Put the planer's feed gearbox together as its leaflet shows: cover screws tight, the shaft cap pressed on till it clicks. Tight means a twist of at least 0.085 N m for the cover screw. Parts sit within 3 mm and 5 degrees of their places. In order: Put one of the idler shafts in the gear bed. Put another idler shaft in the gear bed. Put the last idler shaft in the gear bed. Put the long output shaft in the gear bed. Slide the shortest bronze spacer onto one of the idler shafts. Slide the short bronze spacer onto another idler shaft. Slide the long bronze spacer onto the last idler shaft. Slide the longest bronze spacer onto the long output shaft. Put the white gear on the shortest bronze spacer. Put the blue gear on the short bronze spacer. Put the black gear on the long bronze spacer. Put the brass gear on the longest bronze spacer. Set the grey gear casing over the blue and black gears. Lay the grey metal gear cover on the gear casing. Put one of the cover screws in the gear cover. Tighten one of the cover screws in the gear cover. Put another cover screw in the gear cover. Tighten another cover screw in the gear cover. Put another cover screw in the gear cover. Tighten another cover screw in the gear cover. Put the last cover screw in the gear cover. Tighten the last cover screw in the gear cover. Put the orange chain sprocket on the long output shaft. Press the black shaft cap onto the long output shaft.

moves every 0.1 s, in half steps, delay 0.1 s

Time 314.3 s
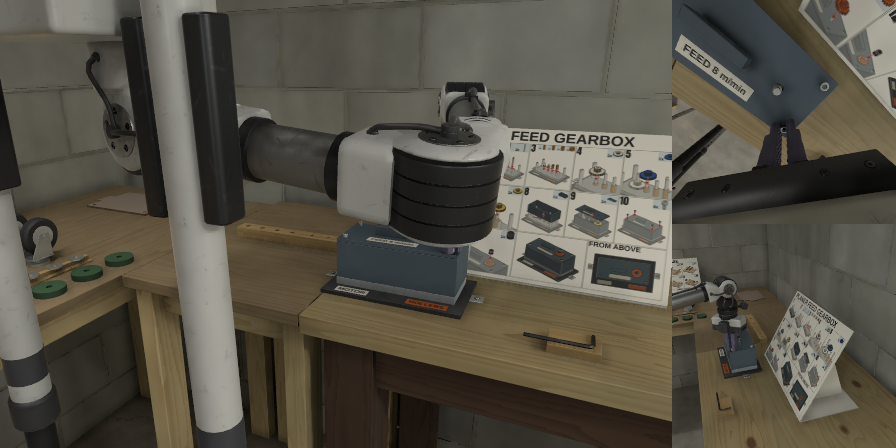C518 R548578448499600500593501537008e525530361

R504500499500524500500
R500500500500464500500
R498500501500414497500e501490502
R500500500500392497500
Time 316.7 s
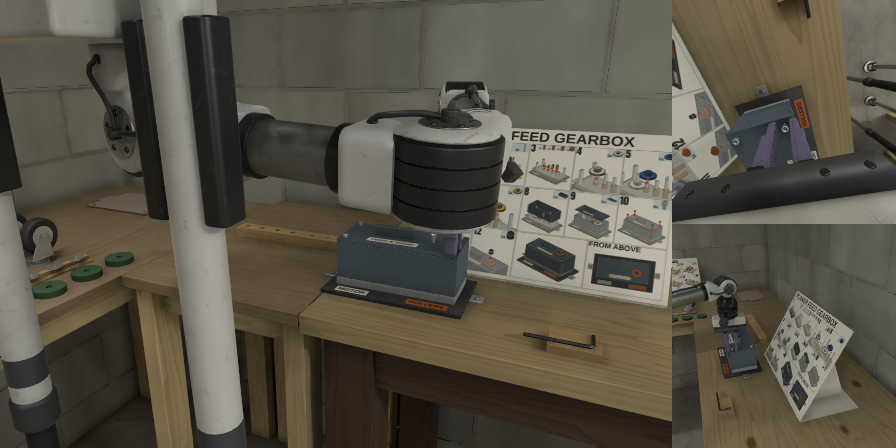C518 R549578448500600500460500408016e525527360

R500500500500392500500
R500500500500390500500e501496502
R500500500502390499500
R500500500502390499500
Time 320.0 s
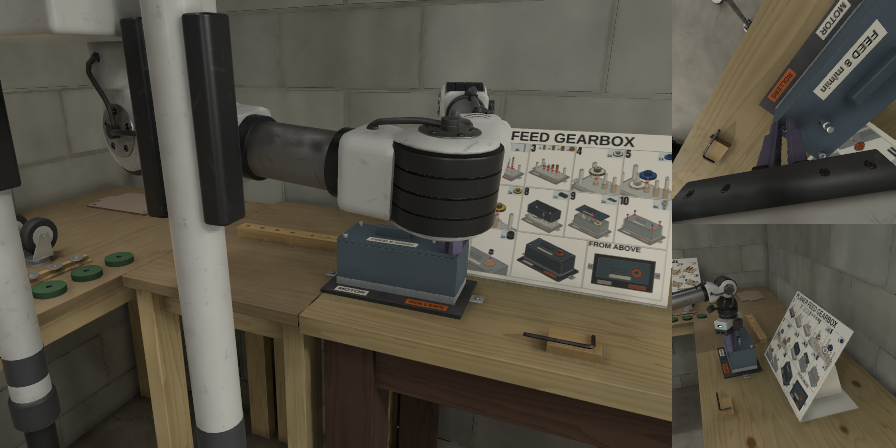C518 R548578447499600500465500594009e525529361

R504500502500610500500e500502500
R504500502500610500500
R504500502500612500500e500502500
R504500502500612500500
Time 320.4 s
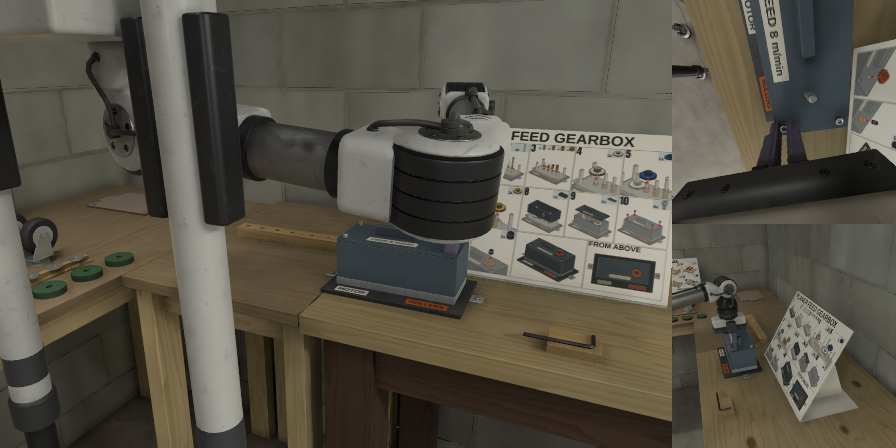C518 R548578447499600500545500589009e525529361

R503500500500610500500e499502498
R503500500499610498500
R503500500499602498514
R503500500500568500508e500502500
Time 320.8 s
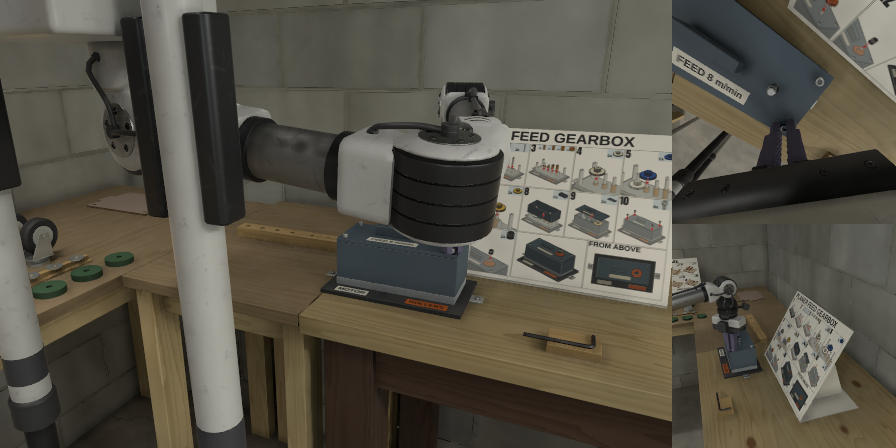C518 R548578447499600500596501528008e525530361

R503498500502524499500
R503498500502466499500
R500500500500420500500
R500502500499400498500e501496502
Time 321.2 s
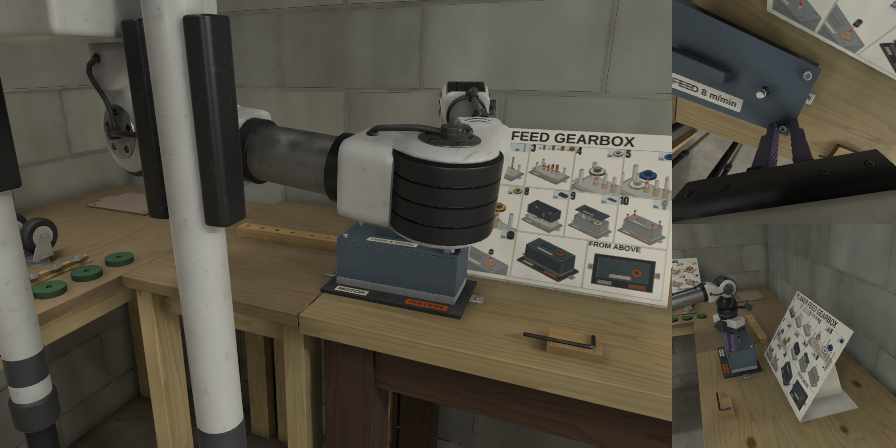C518 R549578447500600501596500527016e525530360

R500500500502396499500
R500500500502396499500e500490500
R500500500500398500500
R500500500500398500500
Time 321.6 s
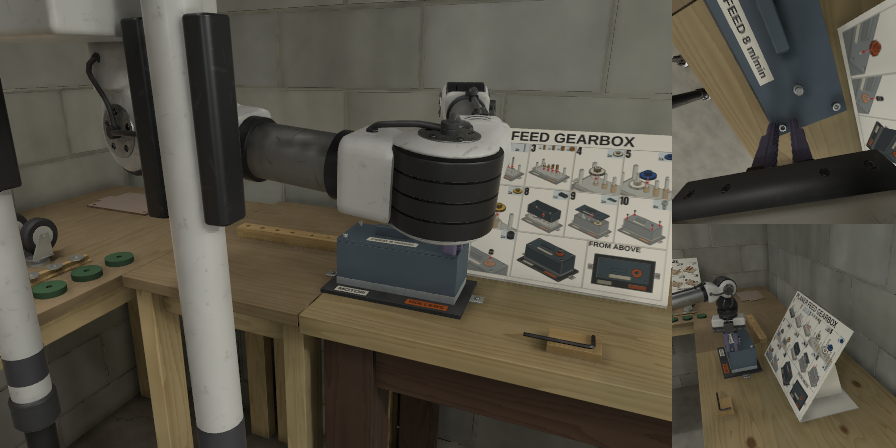C518 R549578447500600500550500586016e525529360

R500500500502396499500e499498498
R500500500502396499500
R500498500499398498500e500492497
R500500500499398498500
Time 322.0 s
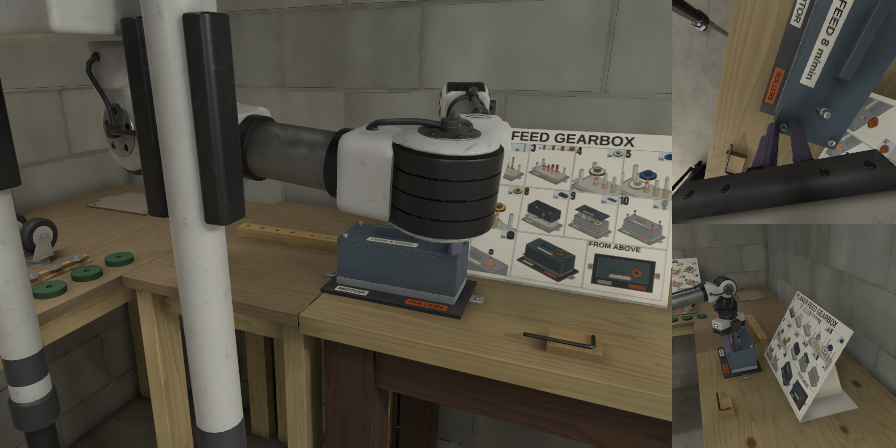C518 R549578447500600501476499597016e525529360

R500500500500396500500e501494502
R500500500502396499500
R500500500502398499500
R500500500500398500500e501494502
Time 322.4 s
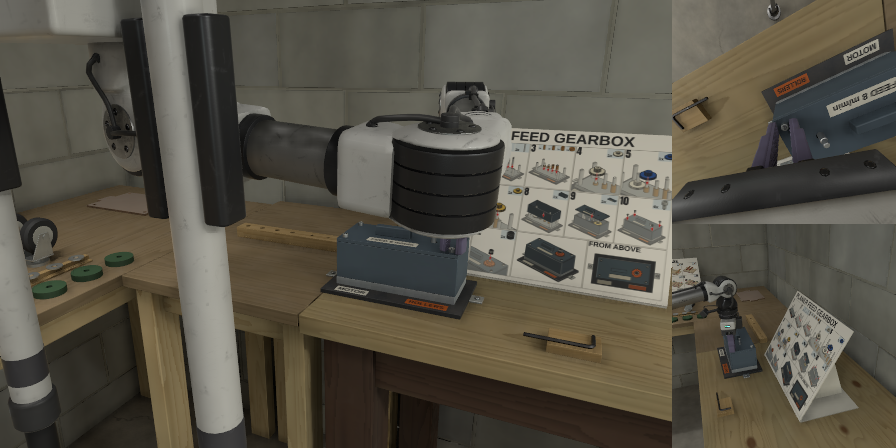C518 R549578447500600501415500553016e525528360

R500500500500396500500
R500500500500396497500
R500500500500398497500e500496500
R500500500500398500500
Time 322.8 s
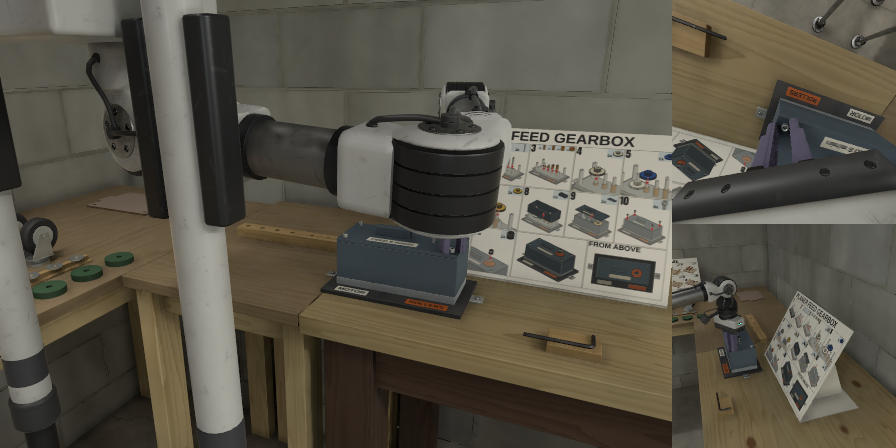C518 R549578448500600501402500478016e525528360

R500500500500396500500
R500500500502396499500e499498498
R500500500502404499483
R500500500500436500500
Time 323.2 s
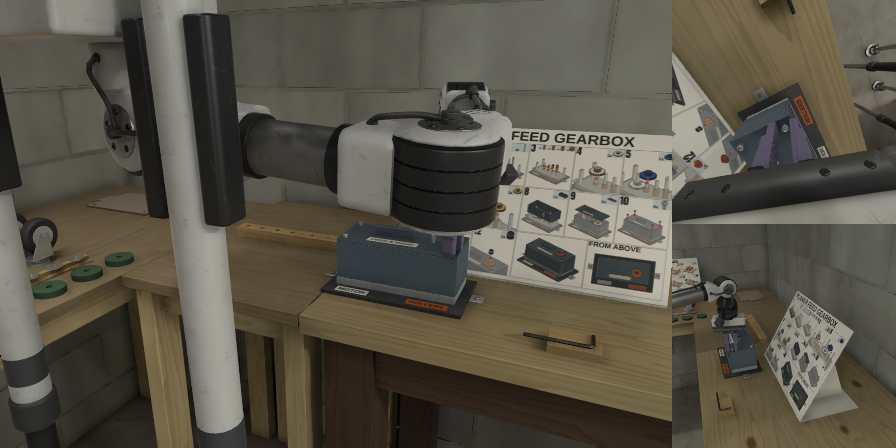C518 R549578447500600501445500417016e525527360

R500500500500472500500
R500500500500492500500
hold
hold
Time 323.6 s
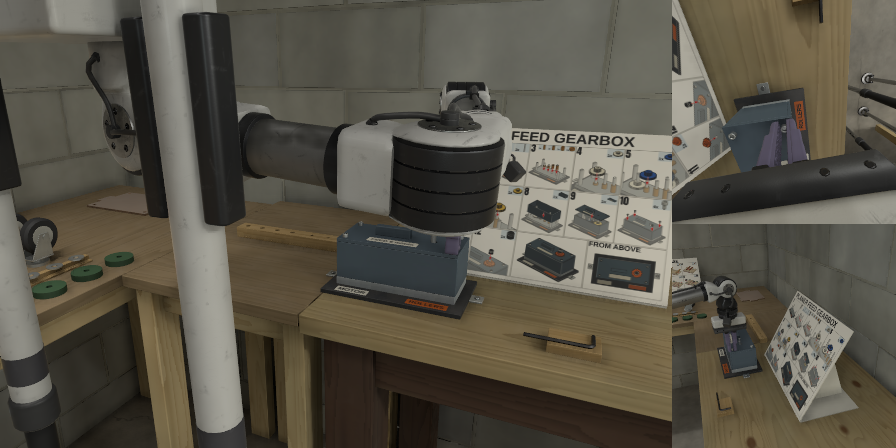C518 R549578447499600500463500407009e525527360

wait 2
R501500502500544500500e501494502
R501500502500586500500
R501500502500602500500
R501500502500604500500e500498500
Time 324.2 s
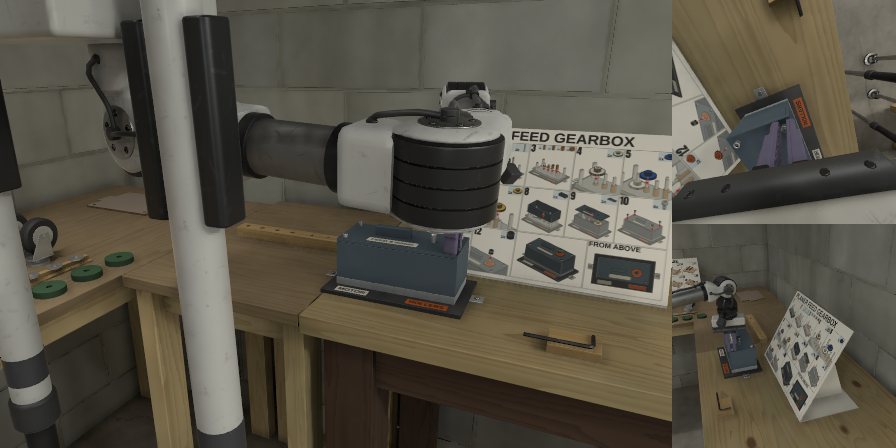C518 R548578447499600500437500422009e525527360

R502500503500606500500
R502500503500606500500
R502500503500604500500e500502500
R502500503500604500500
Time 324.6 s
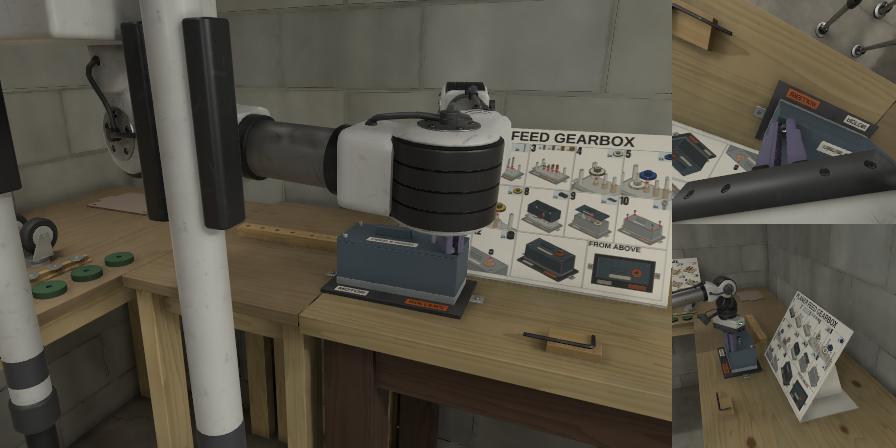C518 R548578447500600500401500488009e525528360

R502500503500606500500
R502500503500606500500e500504500
R505500504502606499500
R505500504502600499500e500498500
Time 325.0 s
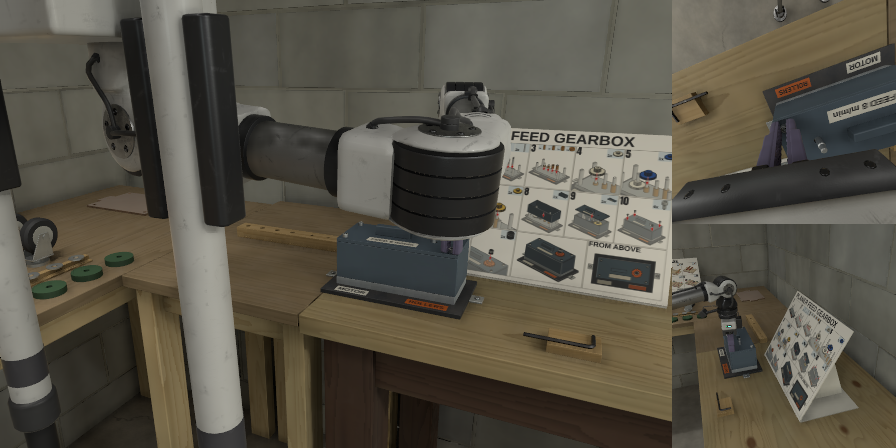C518 R548578447499600500420500561009e525528360

R505500504502576499500
R504500502502552499500
R504500502502540499500
R504500502500536500500
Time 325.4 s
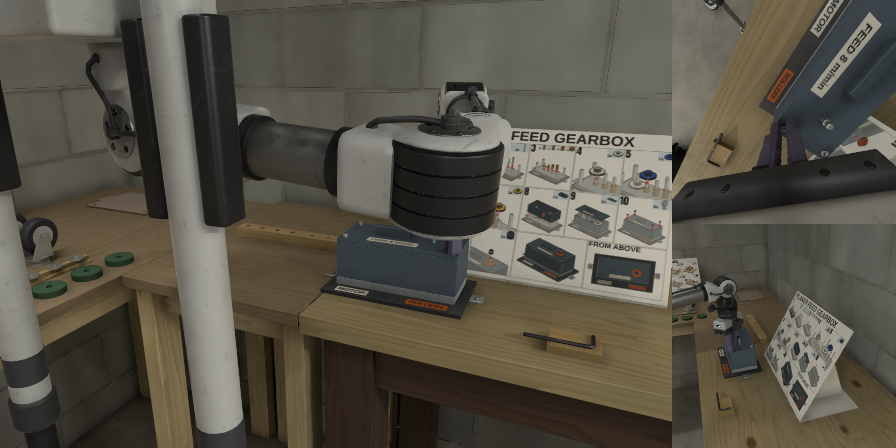C518 R548578447499600500466500594008e525528360

R504500502500534500500
R504500502502536499500e499498498
R504500502500536497500
R506500501500536497500
